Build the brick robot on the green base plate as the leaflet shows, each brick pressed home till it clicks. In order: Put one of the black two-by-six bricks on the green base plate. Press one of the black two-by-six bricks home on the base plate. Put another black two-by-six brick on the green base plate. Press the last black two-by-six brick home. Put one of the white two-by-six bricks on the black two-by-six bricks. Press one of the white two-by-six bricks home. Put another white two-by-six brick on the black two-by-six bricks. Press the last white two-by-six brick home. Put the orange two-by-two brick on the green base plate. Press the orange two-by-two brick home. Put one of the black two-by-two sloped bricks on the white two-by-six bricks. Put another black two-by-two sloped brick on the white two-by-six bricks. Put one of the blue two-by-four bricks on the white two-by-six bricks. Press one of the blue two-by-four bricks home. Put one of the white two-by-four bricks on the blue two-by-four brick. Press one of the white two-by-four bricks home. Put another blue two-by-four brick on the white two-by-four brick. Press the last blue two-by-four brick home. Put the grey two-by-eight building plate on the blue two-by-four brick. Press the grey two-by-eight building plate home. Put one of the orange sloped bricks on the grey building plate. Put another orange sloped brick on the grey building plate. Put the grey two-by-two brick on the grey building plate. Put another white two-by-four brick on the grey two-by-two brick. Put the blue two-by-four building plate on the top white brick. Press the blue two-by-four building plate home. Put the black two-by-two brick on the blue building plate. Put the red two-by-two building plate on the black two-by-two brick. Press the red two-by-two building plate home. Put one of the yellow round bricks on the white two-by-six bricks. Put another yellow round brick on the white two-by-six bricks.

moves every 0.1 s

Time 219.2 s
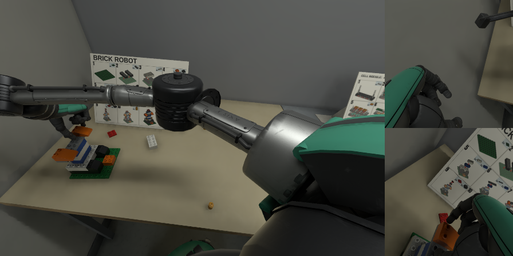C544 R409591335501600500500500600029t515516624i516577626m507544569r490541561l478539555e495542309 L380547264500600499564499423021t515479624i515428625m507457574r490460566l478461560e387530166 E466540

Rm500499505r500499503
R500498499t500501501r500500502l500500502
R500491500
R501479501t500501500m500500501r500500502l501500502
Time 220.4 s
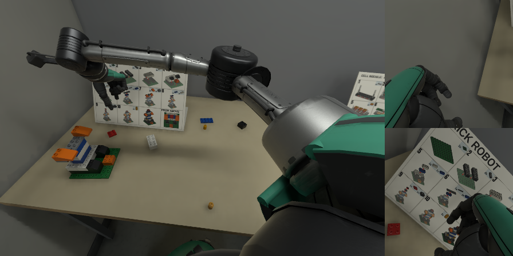C544 R438575358500600500494500600028t515517624i515577626m507543574r490541566l479539559e522533326 L380547264500600500564500423021t515479624i515428625m507457574r490460566l478461560e387530166 E466540

R547496525500497500500e548502512
R549497524500498500500
R549497522499498500500
R550498519499497499500
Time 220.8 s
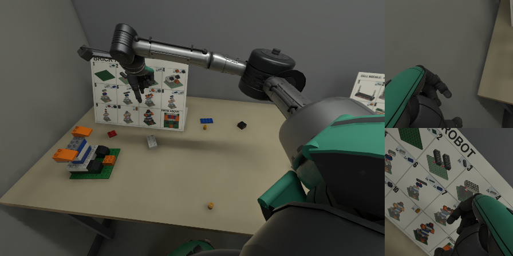C544 R459574368500600500490500600028t515517624i515577626m507543574r490541566l479539559e543535330 L380547264500600499564499423021t515479624i515428625m507457574r490460566l478461560e387530166 E466540

R551498516500497499500
R552499514500498500500
R552499512500498500500
R553499510499497500500e549497486
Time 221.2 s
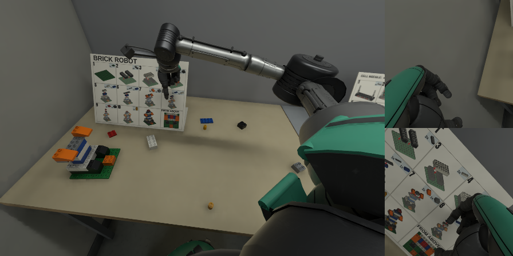C544 R482573374500600501486499599028t515517624i515577626m507543574r490541566l479539559e565536328 L380547264500600500564499423021t515479624i515428625m507457574r490460566l478461560e387530166 E466540

R553500507499497500500
R553500505500498500500
R553500502500498499500
R554501500499497499500
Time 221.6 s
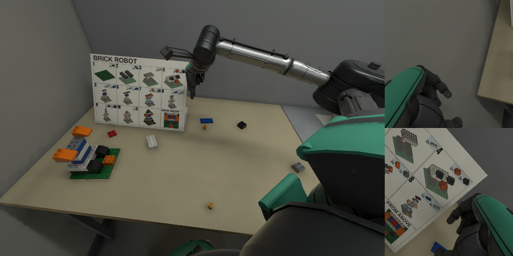C544 R506574376501600501482499598028t515517624i515577626m507543574r490541566l479539559e586535319 L380547264500600500564499423021t515479624i515428625m507457574r490460566l478461560e387530166 E466540

R554501498499497500500
R554501495500498500500
R553502492500498500500
R552503490499497500500
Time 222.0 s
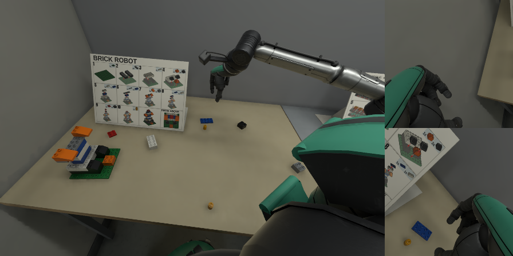C544 R530574373500600501478499598028t515517624i515577626m507543574r490541566l479539559e603534303 L380547264500600500564499423021t515479624i515428625m507457574r490460566l478461560e387530166 E466540

R552503488499497500500e529499457
R552503486500498500500e525499454
R551504484500498500500
R550505481499497500500
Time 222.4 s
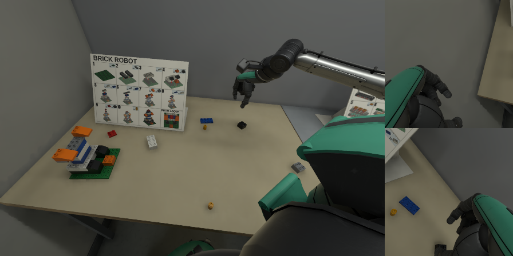C544 R552576366501600501474500597028t515517624i515577626m507543574r490541566l479539559e615532282 L380547264500600499564499423021t515479624i515428625m507457574r490460566l478461560e387530166 E466540

R548506478499497500500
R547507476500497500500e509501450
R547508475500498500500e505504451
R545509473500498500500e501504452
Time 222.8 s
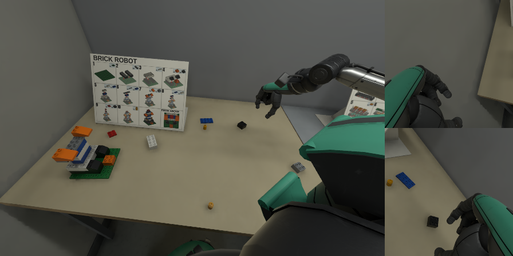C544 R571579357500600501471499596028t515517624i515577626m507543574r490541566l479539559e619532260 L380547264500600499564499423021t515479624i515428625m507457574r490460566l478461560e387530166 E466540

R543511471499497500500e498504453
R542513470499497500500e495506455
R536513472500498500500e493507461
R525511479500498500500e494483473
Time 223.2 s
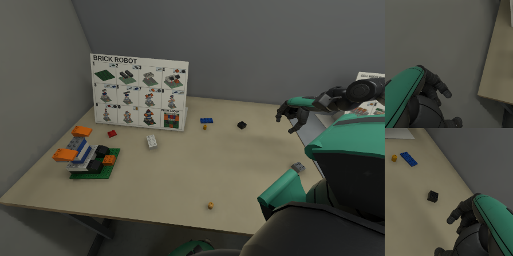C544 R590585343500600501467499594028t515517624i515577626m507543574r490541566l479539559e617535240 L380547264500600500564500423021t515479624i515428625m507457574r490460566l478461560e387530166 E466540

R513507488499499500500e495467491
Re498478499
hold
hold
